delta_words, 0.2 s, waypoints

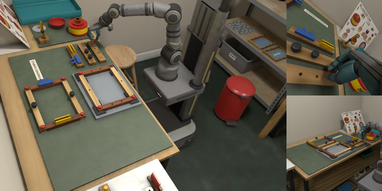R -170 903 1306, 0 100 0, -100 0 2, 7, tips 14 30 105, 21 47 105, 5 51 106. Base. Camera 985, 9 71 70, 99 -13 0

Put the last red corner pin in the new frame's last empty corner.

R right 40 up 9 near 60 ccw 9 close 7t500512495i498495498m500493497 B500500500
